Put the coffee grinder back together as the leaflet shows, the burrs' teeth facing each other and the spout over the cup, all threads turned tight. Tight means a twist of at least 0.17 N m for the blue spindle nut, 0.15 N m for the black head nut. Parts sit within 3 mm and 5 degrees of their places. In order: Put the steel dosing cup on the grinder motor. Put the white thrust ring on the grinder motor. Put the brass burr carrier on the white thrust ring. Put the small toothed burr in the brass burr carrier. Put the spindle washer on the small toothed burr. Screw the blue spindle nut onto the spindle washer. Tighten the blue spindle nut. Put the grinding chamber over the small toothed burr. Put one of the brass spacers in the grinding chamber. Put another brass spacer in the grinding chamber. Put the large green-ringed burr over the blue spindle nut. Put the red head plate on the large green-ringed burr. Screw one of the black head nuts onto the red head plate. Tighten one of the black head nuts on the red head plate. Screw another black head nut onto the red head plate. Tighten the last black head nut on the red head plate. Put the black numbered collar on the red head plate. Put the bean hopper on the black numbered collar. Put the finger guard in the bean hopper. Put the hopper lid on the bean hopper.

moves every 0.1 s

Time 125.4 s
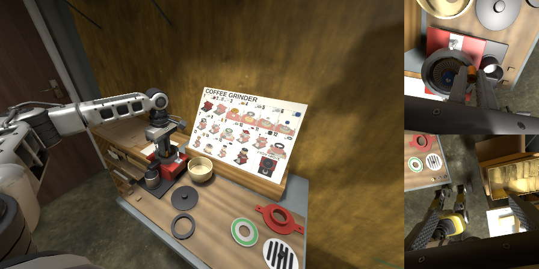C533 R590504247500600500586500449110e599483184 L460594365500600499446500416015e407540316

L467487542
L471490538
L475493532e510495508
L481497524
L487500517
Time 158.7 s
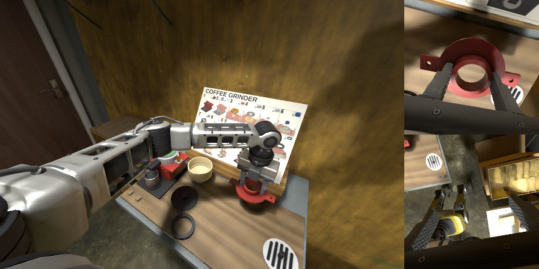C533 R590504247500600500586500449110e599483184 L538607333500600500584500446058e468552326

L455477524e457486510
L455478524e459486507
L455480523
L456480524
L455481524
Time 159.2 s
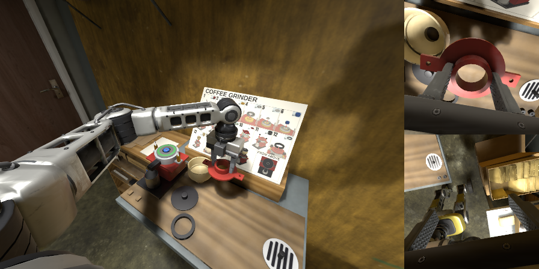C533 R590504247500600500586500449110e599483184 L513596346500600500584500446058e445546329

L454483524
L454484524
L454485524
L454486525e470490492
L452489525e472491491
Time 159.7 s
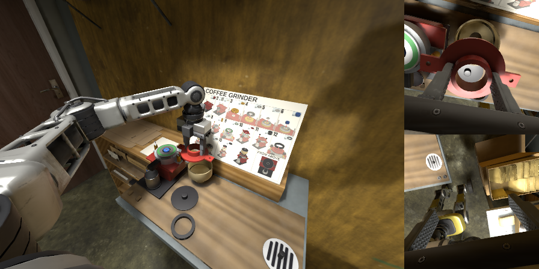C533 R590504247500600500586500449110e599483184 L488588359500600500584500446058e426541326

L452491525e474493490
L452493525e477495490
L454496525e481496491
L459502522e485499492
L467508517e489500494
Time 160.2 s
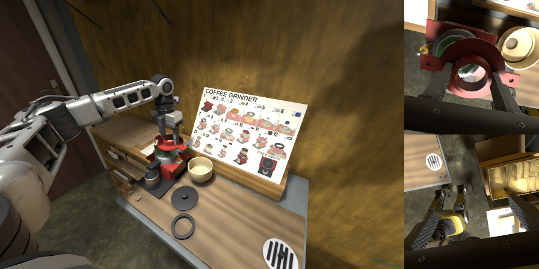C533 R590504247500600500586500449110e599483184 L464587372500600500584499446058e414539321

L478513511
L489514506
L496509502
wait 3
L500500500
hold
L500500500
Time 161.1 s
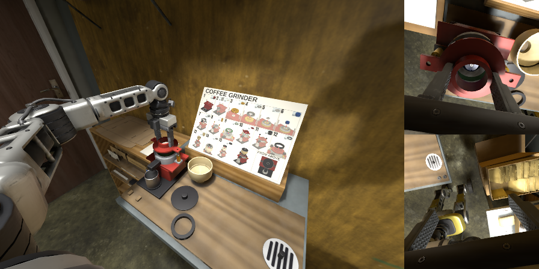C533 R590504247500600500586500449110e599483184 L459591374500600500584500446058e412540320

L500501500
L500502500
L500502500
L500502500
L500502500
